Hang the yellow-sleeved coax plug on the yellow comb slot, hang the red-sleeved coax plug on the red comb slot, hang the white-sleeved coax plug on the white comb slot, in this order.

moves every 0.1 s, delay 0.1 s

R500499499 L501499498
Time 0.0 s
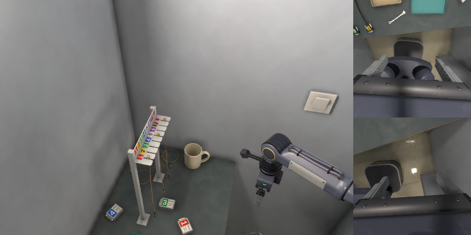C543 R569721391500600500544500590110e621656332 L526684297500600500545500590110e549655229

R500497499 L501498498
R501492499e500493500 L500493499e500493500
R501486498e500486500 L500486499e500486500
R501480498e500480500 L501479499e500480500
R500475499e500479500 L501475498e500479502
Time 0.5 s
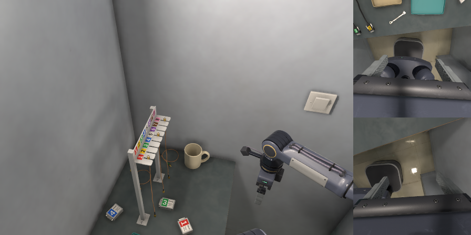C543 R569717391500600500544500590110e621654332 L526680297500600500544500590110e549653229

R500472499e500478500 L500473498e500479502
R500473499e500478500 L500474499e500479502
R500476498e500478500 L501476499e499478501
R501477499e499478500 L501477499e500478500
R501478499e499479500 L500479498e500479500
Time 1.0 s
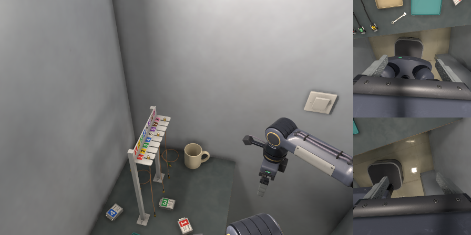C543 R569704391500600500545500590110e621642332 L526667297500600500545500590110e549641230

R500477499e500479500 L500478498e500479500
R500479498e500479500 L501479498e500479500
R501480498e500479500 L501479499e500479499
R500477498e500478500 L501478499e500479500
R501477499e500478500 L500478498e500478500
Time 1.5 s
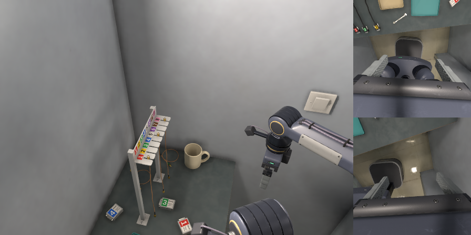C543 R569693391500600500544500590110e621631332 L526656297500600500545500590110e549630230

R500477499e499478500 L500478498e500478500
R501481499e499479500 L501481498e500478498
R500485499e499480501 L501486499e499479497
R501492498e500488501 L500493499e499487497
L500497498
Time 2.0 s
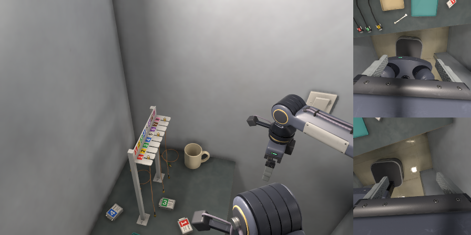C543 R569684391500600500544500590110e621620332 L526647297500600500545500590110e549619229

hold
R500498499
hold
hold
R498498499501500501500
R495497500501500503492
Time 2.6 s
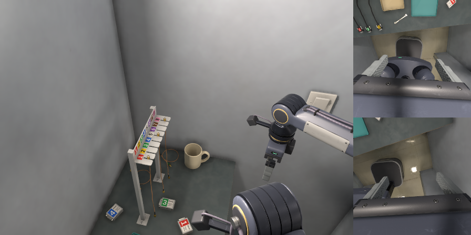C543 R569684391500600500544500590110e621619332 L526646297500600500545500590110e548618229

R488496502502499506500
R481494505504498509482
R472493506505498513500
R465491508506498516471
R462489509507497518500
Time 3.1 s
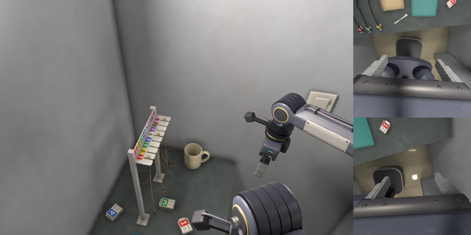C543 R561682393487599504543501590096e621619332 L526646297500600500545500590110e548618229

R461488510507497519490
R461488510507497519500
R460488510508497519489
R460488510508497519500
R461487509507498519490
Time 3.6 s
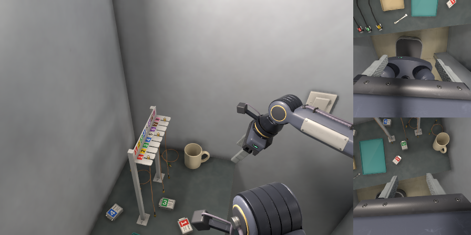C543 R541677399456589515537503593060e620619333 L526646297500600500545500590110e548618229

R462487509507498519500
R462487509507497519490
R462487509508497519500
R462486509508497519490
R463486508507497519500
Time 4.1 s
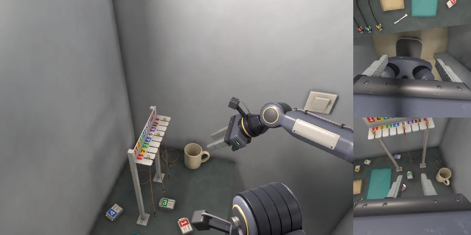C543 R520671404429567521531503595040e617621337 L526646297500600500544500590110e548618229

R463485509507497519494
R468487508506498517500
R473489506506498514500
R482492503504499510500
R489494502503499507500
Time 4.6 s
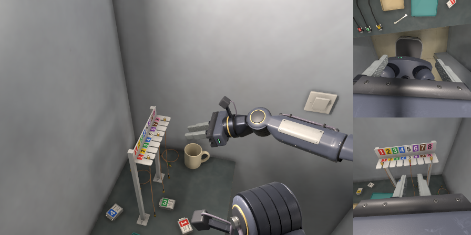C543 R504665409413543524527501596024e612625345 L526646297500600500544500590110e549618229

R495496500
R498498499501500502497
hold
hold
hold
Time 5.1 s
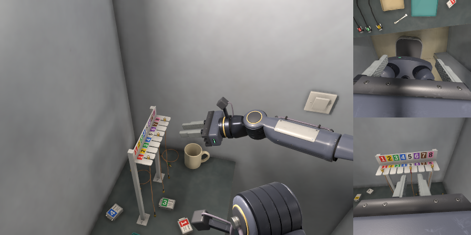C543 R499664410409534524526500597024e612627347 L526646297500600500545500590110e549618229

hold
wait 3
R500497497
hold
hold
R501499498
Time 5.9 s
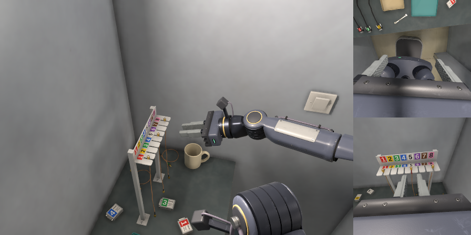C543 R499663410409534524526500597021e612626347 L526646297500600500545500590110e549618229

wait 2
R498500494
R494502488
R488504480
R483506474
R478507468
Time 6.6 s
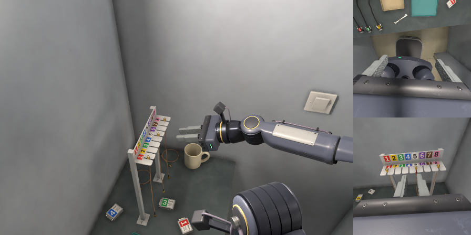C543 R495665404409534524526500597021e612626346 L526646297500600500545500590110e549618229

R476508468
R474508468
R475507473
R476505480
R478504488
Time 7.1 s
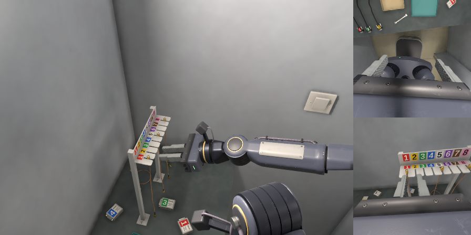C543 R482669390409534524526500597021e606626346 L526646297500600500545500590110e549618229

R481501495
R484500500
R487499503
R489500502
R492500501
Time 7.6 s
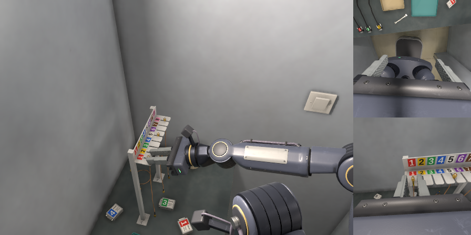C543 R473670389409534524526500597021e597628345 L526646297500600500545500590110e549618229

R495499500500500500500
hold
hold
hold
R501499499500500500479
hold
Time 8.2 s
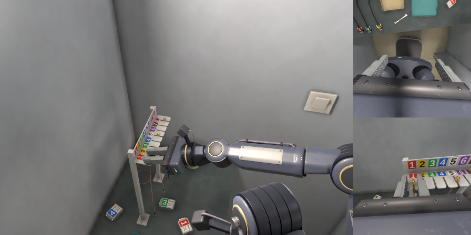C543 R471670390409534524526500597021e594629345 L526646297500600500545500590110e549618229

hold
hold
hold
hold
R500498498
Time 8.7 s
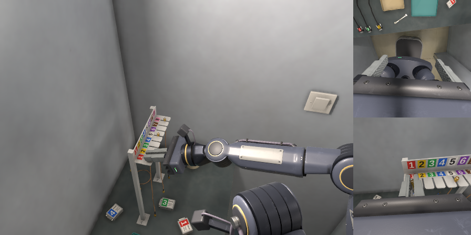C543 R471670390409534524526500597007e594629345 L526646297500600500545500590110e549618229

R500496498
R500495498
hold
hold
hold
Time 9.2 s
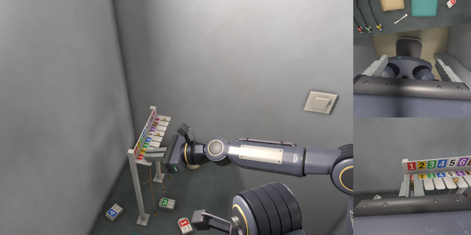C543 R471669390409534524526500597007e594628345 L526646297500600500545500590110e549618229

hold
hold
R504499497
R509499495
R514499494
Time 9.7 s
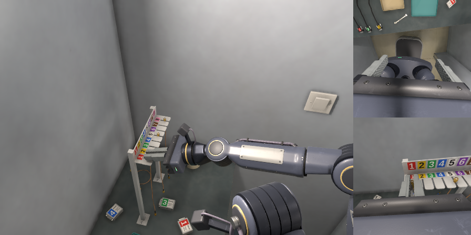C543 R472669390409534525526500597007e594628345 L526646297500600500545500590110e549618229

R516498494
R515499497
R513499503
R509500508
R506499511
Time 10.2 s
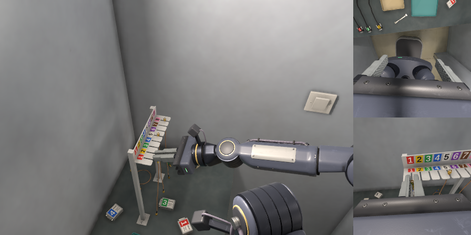C543 R479669389409534524526500597007e601627345 L526646297500600500544500590110e549618229

R502499511
R498499509
R493499506
R490499502
R489499502
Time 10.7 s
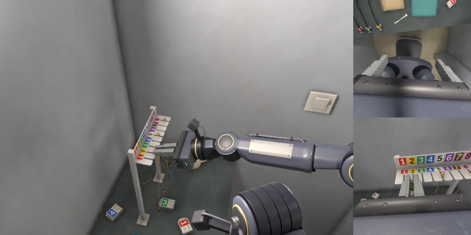C543 R478669394409534524525500597007e600628347 L526646297500600500544500590110e549618229

R489499502
R490500500
R493500500
R497501499
R499501498
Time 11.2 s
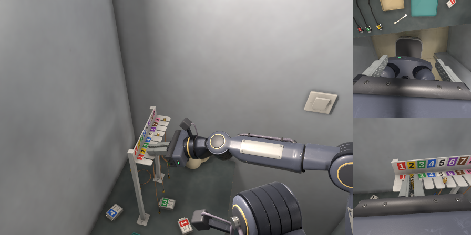C543 R473670396409534524526500597007e595630347 L526646297500600500545500590110e549618229

hold
hold
hold
hold
hold
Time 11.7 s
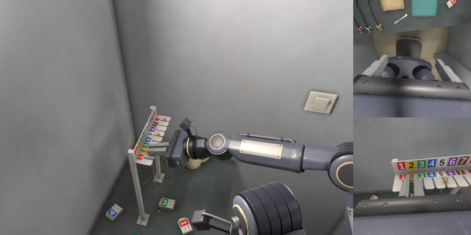C543 R473670396409534524526500597007e594630348 L526646297500600500545500590110e549618229

hold
hold
hold
hold
hold
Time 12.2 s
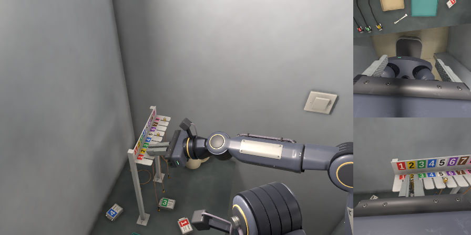C543 R473670396409534524526500597007e594630348 L526646297500600500545500590110e549618229

hold
hold
R500500498500500500515
hold
hold
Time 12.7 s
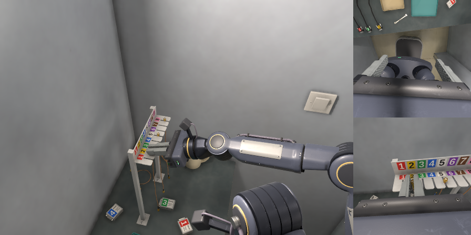C543 R473670396409534525526500597007e594630348 L526646297500600500545500590110e549618229

hold
hold
hold
R502498499
R504498498
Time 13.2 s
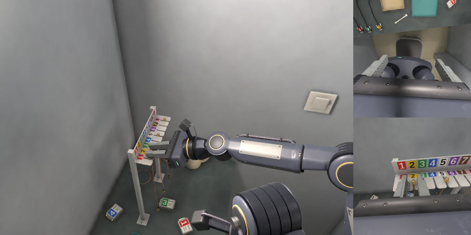C543 R473671396409534524526500597022e594630348 L526646297500600500544500590110e549618229

R507498497
R511498496
R515499496
R515499499
R514499505
